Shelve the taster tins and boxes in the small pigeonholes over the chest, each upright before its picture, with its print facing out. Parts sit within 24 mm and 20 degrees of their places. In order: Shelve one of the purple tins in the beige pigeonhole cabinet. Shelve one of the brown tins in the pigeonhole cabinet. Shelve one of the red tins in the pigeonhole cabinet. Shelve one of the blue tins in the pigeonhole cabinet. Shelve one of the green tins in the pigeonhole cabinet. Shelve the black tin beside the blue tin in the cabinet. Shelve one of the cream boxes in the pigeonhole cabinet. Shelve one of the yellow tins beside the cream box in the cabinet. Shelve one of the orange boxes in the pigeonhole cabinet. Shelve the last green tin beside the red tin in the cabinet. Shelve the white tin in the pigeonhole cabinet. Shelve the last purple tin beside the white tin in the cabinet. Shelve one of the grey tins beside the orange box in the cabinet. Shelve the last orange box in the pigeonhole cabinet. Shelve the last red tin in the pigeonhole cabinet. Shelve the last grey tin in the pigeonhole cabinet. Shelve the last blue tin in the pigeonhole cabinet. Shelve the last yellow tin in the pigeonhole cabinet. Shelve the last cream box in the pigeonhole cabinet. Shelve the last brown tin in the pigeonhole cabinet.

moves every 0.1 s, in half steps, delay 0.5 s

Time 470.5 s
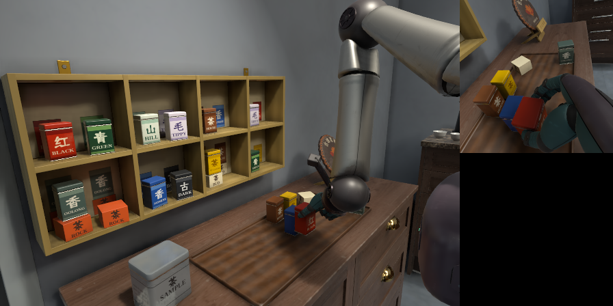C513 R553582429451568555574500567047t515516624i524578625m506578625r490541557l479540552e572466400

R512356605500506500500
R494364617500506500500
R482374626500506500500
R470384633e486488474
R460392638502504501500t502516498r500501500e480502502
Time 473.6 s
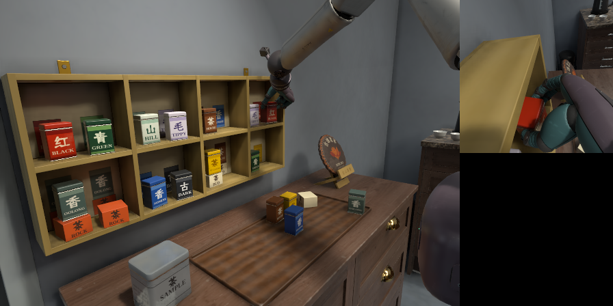C513 R537514506457568559581500559047t515516624i523578625m506578625r490543556l478541551e576445386

Rt500497500i500502500m500502500r500499502l500499501
Rt500499500r500497504l500499503
Rr500498506l501498506
Rr500500504l500500504
Rr500500503l500500502
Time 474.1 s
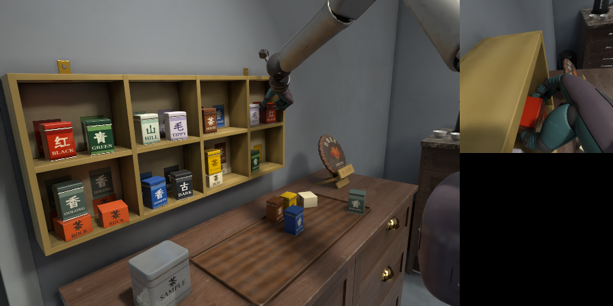C513 R537515507457568559581500559055t515512624i524582625m506582625r490543556l478541551e575446387

R502498497r500500502l500500502
Rr500500502
Rr500500502
Rr500500502l500500502
hold
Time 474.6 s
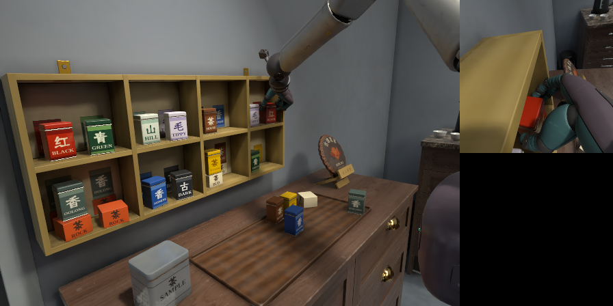C513 R537515507457568559581500559058t515510624i524583625m506583625r490541562l478540556e575446387

Rr500500502l501500501
Rl501500501
R505498492
R511496483
R524494466
R541488443
R560492424500506500500
R577500412500516500500
R593520405498532499500t500497500i500503500m500503500
R608540400498548499500
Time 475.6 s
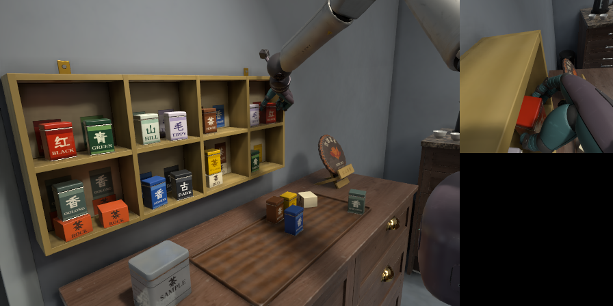C513 R537515506457568559581500559058t515510624i524583625m506583625r490541566l479540559e575446386

R618556400500562500500
R628568399500570500500
R629580402500574500500
R630592407500576500500
R625604416498576499500
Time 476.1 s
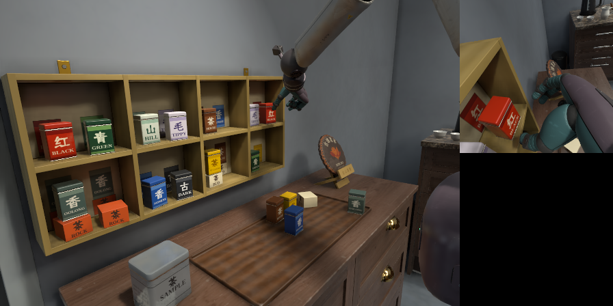C513 R549515493461568562585500553058t515510624i524583625m506583625r490541566l479540560e578436376

R620618427498576499500
R611630440498574499500
R601646457498572499500
R583652477500564500500
R563652495500554500500
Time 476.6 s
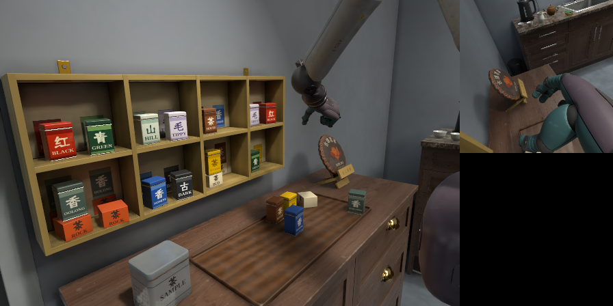C513 R574528474491568573599501511063t515508624i524586625m506586625r490541566l479540560e575435373

R544642509500540500500
R530626517500526500500
R522602518500514500500
R514574516
R508546510500502500500
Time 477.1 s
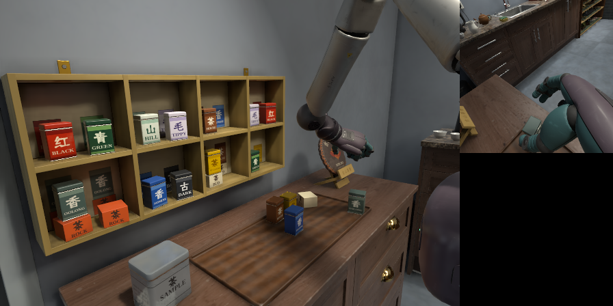C513 R595551464524568569594500467063t515508624i524586625m506586625r490541566l479540560e571450389

hold
hold
hold
hold
R503504502
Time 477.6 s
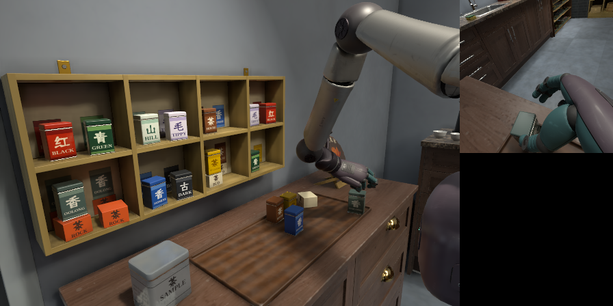C513 R603578466540568561584500445063t515508624i524586625m506586625r490541566l479540560e570471402

R507512507
R510526514
R514536516
R512542515
R510544511t500506500i500493500m500494500
R505538508t500502500i500498500m500499500
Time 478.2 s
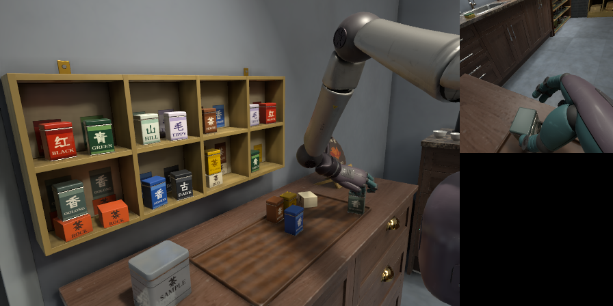C513 R604582467540568561584500445063t515508624i524586625m506586625r490541566l479540560e570474404

R504530505t500507500i500496500m500497500r500500498l500500499
R502518501i500495500m500495500r500499500l500499500
Rm500495500
Rt500504500i500495500m500495500
Rt500499500i500500501m500499500
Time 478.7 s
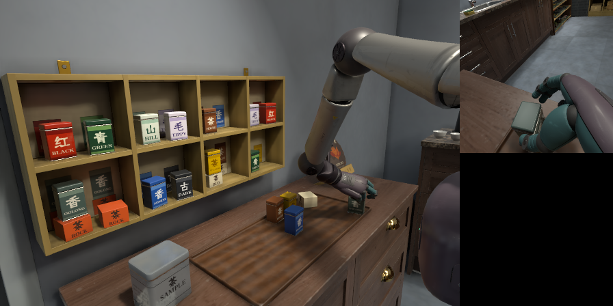C513 R606589470540568561584500445058t515510625i524583625m506583625r490541566l479540560e571481406

Rt500506499i500498500m500497499r500501499l500501499
Rt500512498i499494499m500495499r500500497l501501498
Rt501517498i499492499m500493499l501501497
R501496498t501515498r500500497
R501488498t501516498i499491499m499491499r500500497l501500498
R499476497m499491498r500500497l500500498
R494456494r500500497l500500498
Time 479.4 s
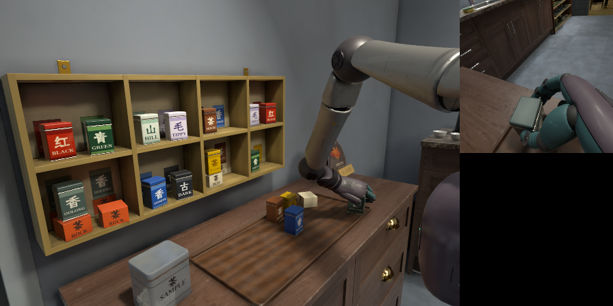C513 R606592470540568561584500445049t515515624i524579626m507579625r490540566l478539559e571485407

R483442489500498500500r500500497l500500498
R460440477500496500500e476446475
R437444465500494500500r500501497l500501498
R406444450500490500500
R383440438500486500500
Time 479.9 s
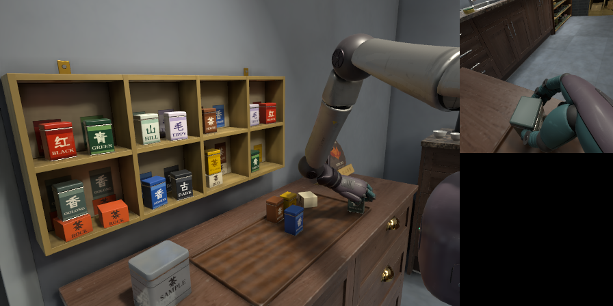C513 R606591470540568561584500445047t515516624i523578625m506578625r490540561l479540555e571484407

R365434429500484500500t500516497r500501499l500501498
R355432422500482500500
R350432419500480500500
R347436417500478500500r499501499
R347440417500478500500
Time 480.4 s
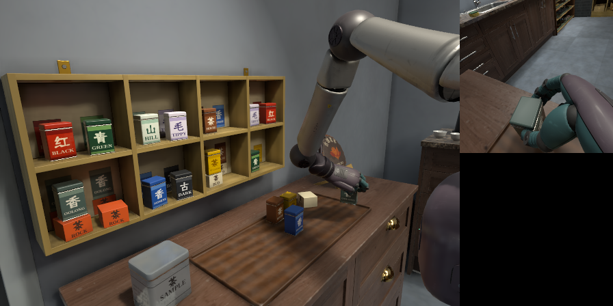C513 R596580465537568563586500449047t515515624i523578625m506578625r490541557l478541552e567473402

R347442417500476500500
R345444416500474500500
R345448416500472500500
R345450416500472500500
R344454418500470500500
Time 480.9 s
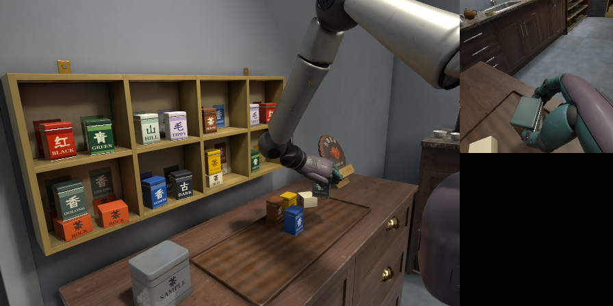C513 R566567450528569567592500461047t515515624i523577625m506578625r490542556l478542551e556460391

R344458418500470500500
R345460416500468500500
R345462416502466501500
R343466415502464501500
R342470417502462501500
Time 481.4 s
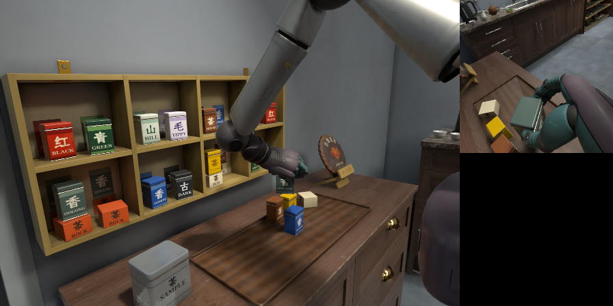C513 R538557436517569571597500476047t515515624i523577625m506578625r490542556l478542551e546454378

R342474417500462500500
R342476417500460500500
R342478417500460500500
R342482417502458501500
R344486418502456501500
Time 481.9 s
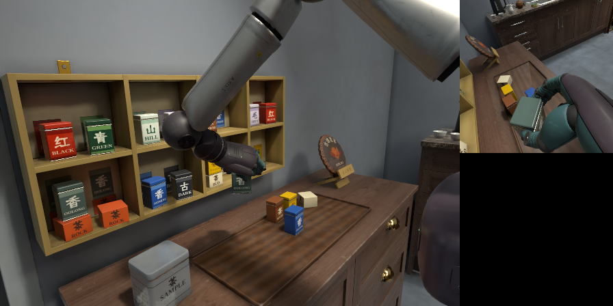C513 R502549418500568573600500500047t515515624i523577625m506578625r490542556l478542551e536453367

R349490421502456501500
R357492423499456502500
R375494432499462502500
R396496444499468502500
R425498462502476501500
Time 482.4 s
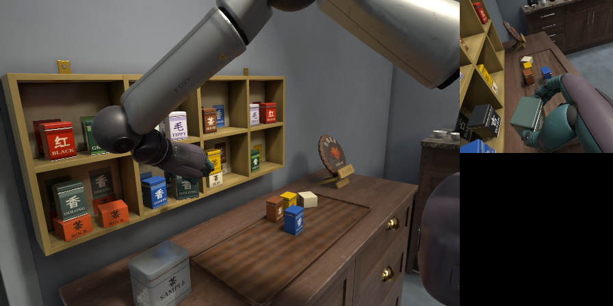C513 R470545401481568570596500527047t515515624i523577625m506578625r490542556l478542551e525459357

R449498475502482501500
R475498487
hold
hold
R503498499
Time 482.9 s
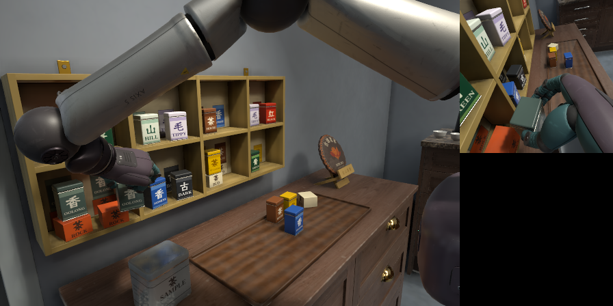C513 R443544387463569563586500551047t515515624i523577625m506578625r490542556l478542551e516468348

hold
hold
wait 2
R505498503
hold
hold
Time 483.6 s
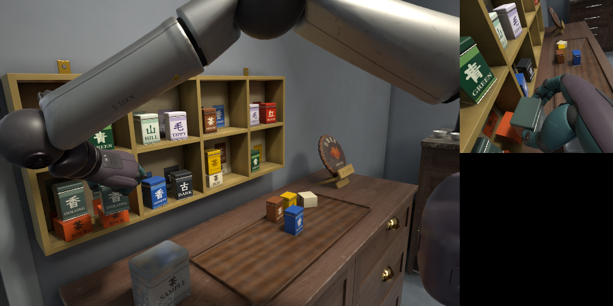C513 R437544385459568561583500556047t515515624i523577625m506578625r490542556l478542551e514470345

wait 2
R498500506
R493500515
R484504533
R474506548500502500500
R468508558t502516498r500501500
R465508559
R470508552
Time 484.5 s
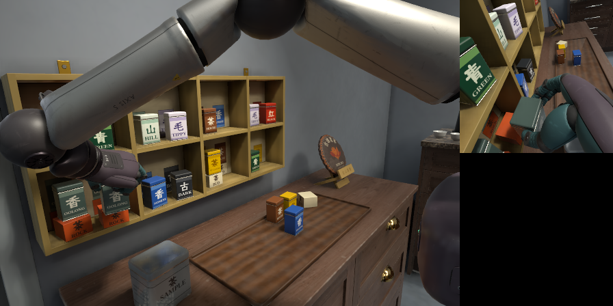C513 R437544386459568561583500556047t515515624i523577625m506578625r490542556l478542551e514470345

R476506542
R486506529
R495506516t501512499i500494499m500494499
R500506507t500504500i500498500m500498500
R502508501t500499500i500501500m500501500
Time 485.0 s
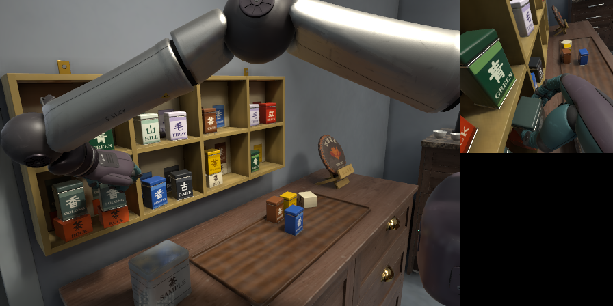C513 R431546395460568561583500555047t515515624i523577625m506577625r490543556l478542551e512478347

Rt500497500i500504500m500503500
R503502499t500496500i500505500m500505500
hold
Rr500499502l500499502
Rr500497504l500499503
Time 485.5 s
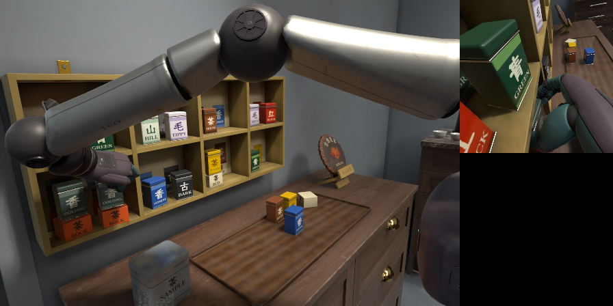C513 R428548400460568561583500555048t515514625i523578625m506578625r490543556l478542551e510484348

Rr500498506l501498506
R508498495r500499503l500500504
R513496487r500500502l500500502
R524494470t500501500r500500502l500500502e506470490
R537490450e512450484
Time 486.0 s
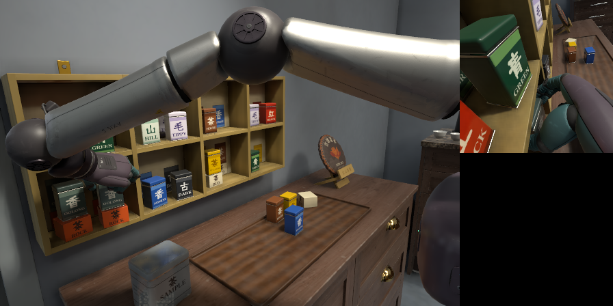C513 R428548400460568561583500555057t515510625i523583626m506583625r490542557l478541552e510485348

R549488441r500500502
R560486446r500500502l501500502
R569490470500498500500t500497500i500504500m500504500r500500502
R577496502r500500502
R593502533500496500500m500503500l500499501
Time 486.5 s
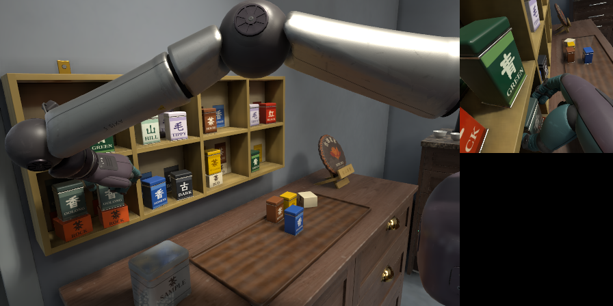C513 R430548398460568561583500555058t515510625i523583626m506583625r490540562l478540556e510482348

R614506556498494499500
R634510568498490499500
R652514575498490499500
R662520577500490500500
R665524576500490500500
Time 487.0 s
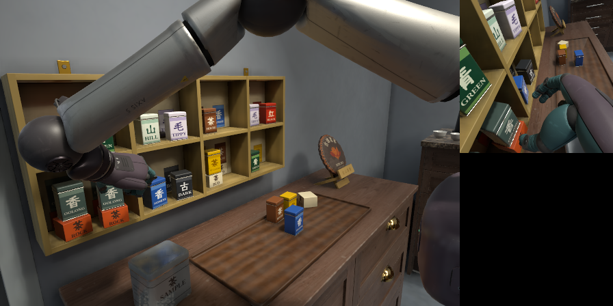C513 R442547390459568561583500556063t515508625i523586626m506586625r490540566l479540559e515469347

R666528574500490500500
R667530573498490499500
R669534569498490499500
R669536567498490499500
R670540565500490500500
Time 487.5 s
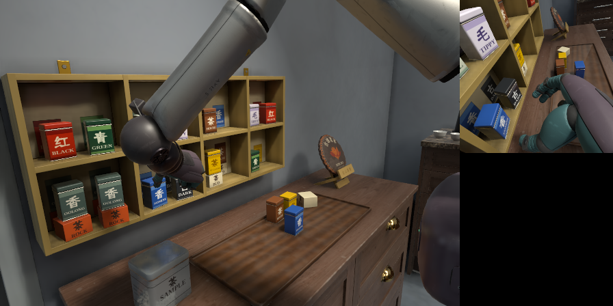C513 R465549403455568558579500561064t515508625i523586626m506586625r490540566l478539560e529453356

R667542561500490500500
R668546559498492499500
R668548557498492499500
R663550553498492499500
R656548549500490500500
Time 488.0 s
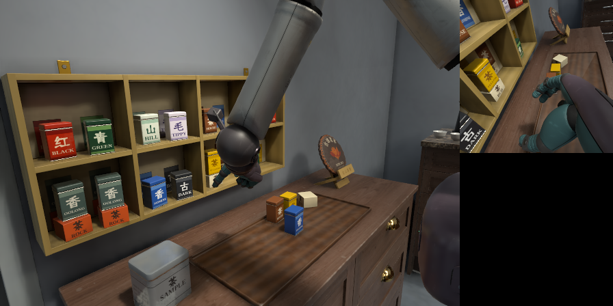C513 R500556418451568554574500567064t515508625i523587626m506586625r490540566l478539560e542444362

R637546542
R613542534500492500500
R582546528
R550558522500496500500
R525562521
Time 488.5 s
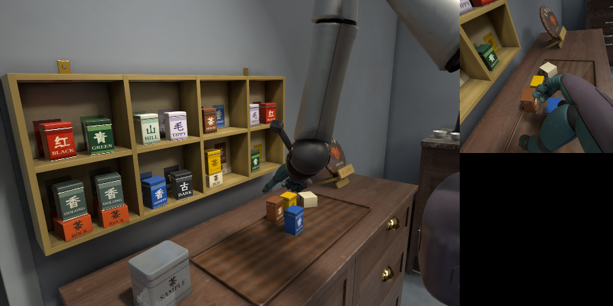C513 R533565430448568551570500572064t515508625i523587626m506586625r490540566l478539560e551445373

R506554516
R499538509
hold
hold
hold
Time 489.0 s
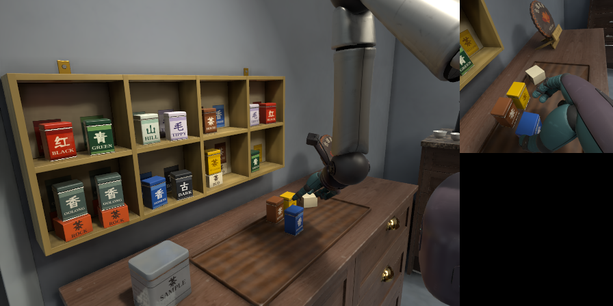C513 R551575437446568549567500575064t515508625i523587626m506586625r490540566l478539560e561453388

hold
hold
hold
hold
R498498499
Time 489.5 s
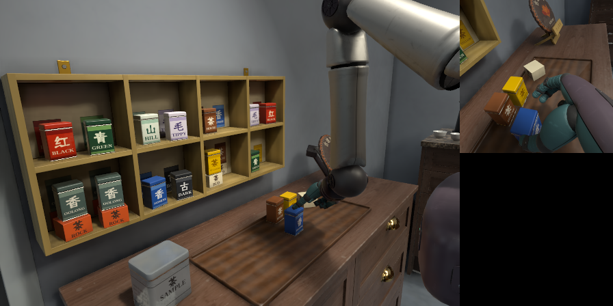C513 R551581438446568549567500575064t515508625i523587626m506586625r490540566l478539560e560461393

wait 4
R499506502
R494512506
R489526510
R485536512
R488544511
R489544510t500506500i500495500m500494500
R494538506t500511500i500489500m500488500
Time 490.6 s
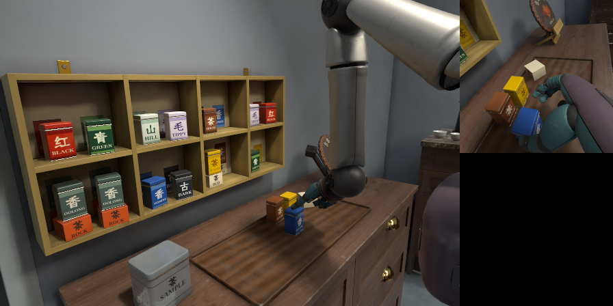C513 R551581438446568549567500575064t515508625i523587626m506586625r490540566l478539560e559461393

R496530502i500489500
R499518502t500503500i500499500m500498500
Rt500509499i500499500m500498499r500500498l501501498
R500504500500498500500t501515498i499496499m500495498r500500497
Ri499493499m500493498l501501497
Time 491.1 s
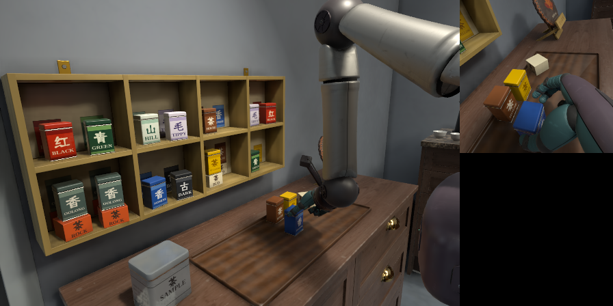C513 R548589441446568549567500575058t515510625i523584626m506584626r490540566l478539560e557468396

Rt500516497i499491499m500490498r500500497
Ri500491499r500500497l501500498
R501494498l500500498
R501484498i500492499r500500497l500500498
R498462499
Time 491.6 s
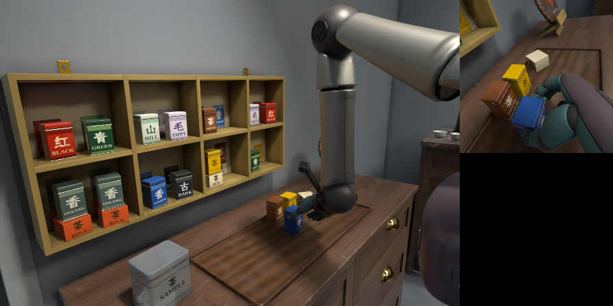C513 R547592441445568548566500575048t516516625i523579625m506579625r490540564l479540558e556472397

R496436500500502500500r500501497l500501498
R485408502500506500500
R469386504500508500500
R452366508500512500500r500501498l500501498
R439350514500514500500
R430338517500516500500
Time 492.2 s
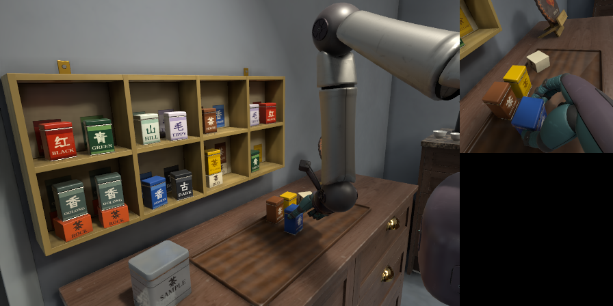C513 R547590441445568548566500575047t515516624i524578625m507578625r490540560l479540555e556470397

R422334522499516502500t502516497r500501499
R418332524499516502500
R414334528501516503500
R413340533501514503500
R414346535500514500500
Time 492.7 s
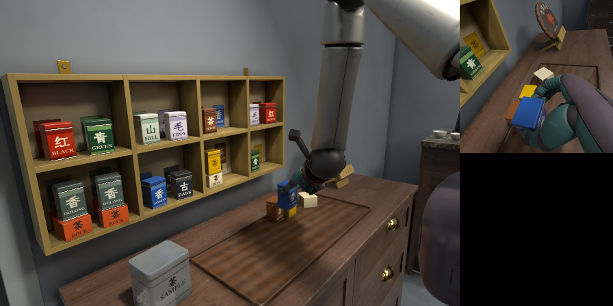C513 R541569443448569551570500571047t515516624i524578625m507578625r490542557l478542552e557450382

R419360534500514500500
R430380532498512499500
R445408524
R462434519499506502500
R478458512
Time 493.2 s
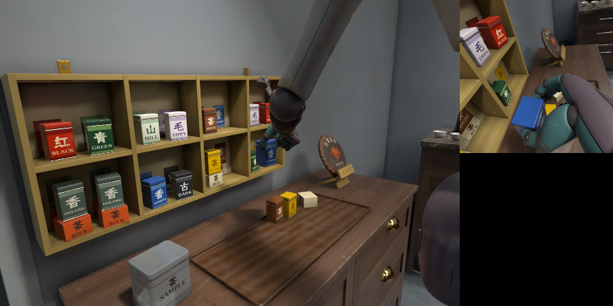C513 R525536449454568557578500563047t516516624i524578625m507578625r490542556l478542551e560432359

hold
hold
hold
hold
hold
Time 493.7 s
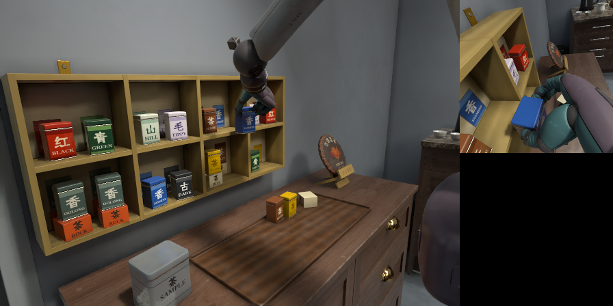C513 R512514455459568560582500557047t516516624i524578625m507578625r490542556l478542551e562430355

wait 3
R504500500
hold
hold
R503498499
hold
hold
R497498505
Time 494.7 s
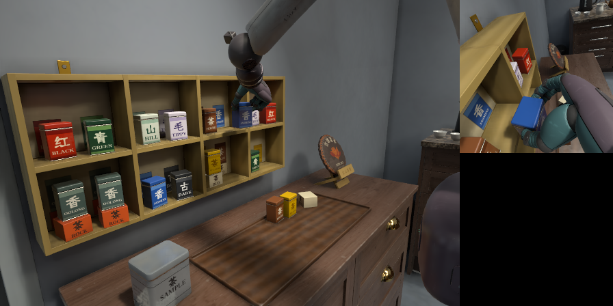C513 R510511456459568560583500556047t516516624i524578625m507578625r490542556l478542551e562430355

R491500514
R480504532
R470508547
R463510559
R461510561500502500500
R466508554
R472506544
R482506529
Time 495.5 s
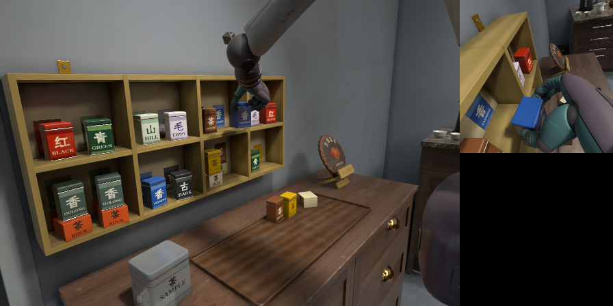C513 R509511457459568561583500556047t516516624i524578625m507578625r490542556l478542551e561431357

R492508516t500512499i499494500m500494499
R498508506t500504500i500498500m500498500
R502508501t500499500i500501500m500501500
Rt500497500i500503500m500503500
Rt500496500i500505500m500505500
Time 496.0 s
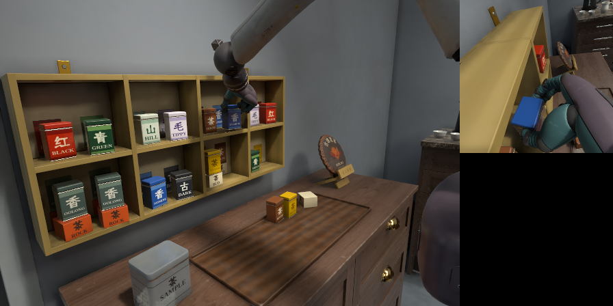C513 R502513468459568561583500556047t516516624i524578625m507578625r490542556l478542551e555438365

hold
Ri500502500m500502500r500499502l500499501
Rr500499504l501497503
Rr500497505l501498505
R506498494r500499506l500499503
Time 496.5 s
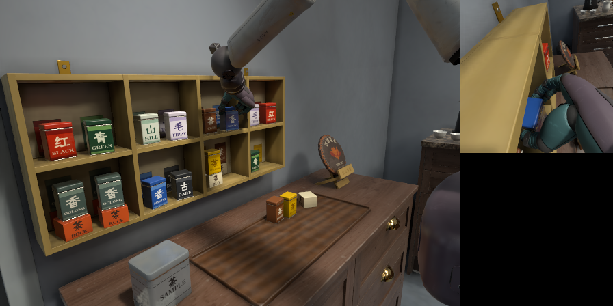C513 R500515471459568561583500555051t515514624i524580626m507580625r490542556l478542551e553440367

R511498486l500500502
R522494469r500501503l500500502
R536490447r500500502
R549490438500498500500r500500502
R554496442498496499500l500500502
